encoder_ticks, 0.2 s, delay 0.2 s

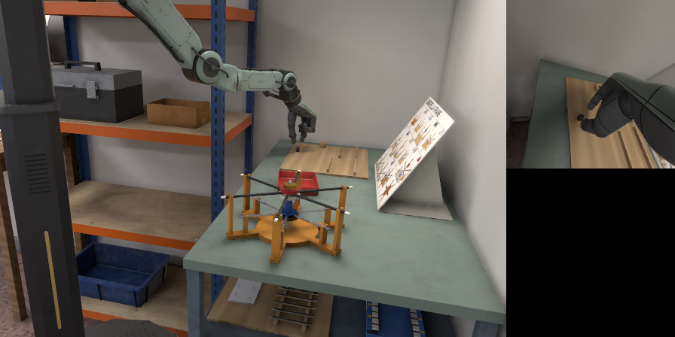R joints -11 37 49 2 -50 -3, 794 162 63, -2 0 -100, 97 23 -2, 13, tips 20 34 149, 21 79 150, 8 52 90, -13 49 80. Torso joints 781. Base. Camera -128 -1138 470, 46 83 -32, 88 -48 3
1925,2470,2609,2071,1474,2013,13,20,34,149,21,79,150,8,52,90,-13,49,80,781,0,0,2048

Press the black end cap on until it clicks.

1924,2474,2576,2072,1513,2013,13,20,33,149,21,79,150,7,52,90,-13,49,80,781,0,0,2048
